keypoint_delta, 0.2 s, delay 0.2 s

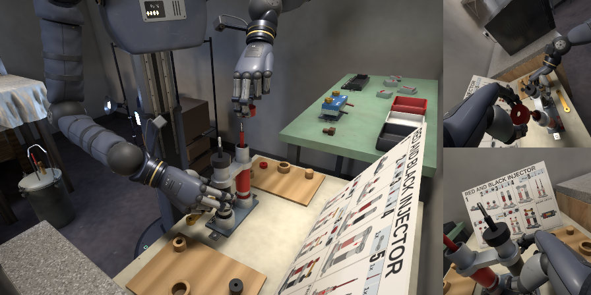R -23 369 472, 69 58 43, 53 0 -85, 53, tips 15 12 124, 24 81 126, 6 81 125, -10 40 66, -22 39 60. L 45 198 550, 0 100 0, 35 0 94, 36, tips 14 -21 124, 24 -72 126, 6 -72 125, -10 -43 56, -22 -42 51. Base. Camera 475, -3 47 88, 100 6 0

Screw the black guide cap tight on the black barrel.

R500500500497500503502500496t500500500i500501500r500500500l500500500 L488521494494500486505500514t502484497i499511498m500506498r500501500l501500500 B500500500
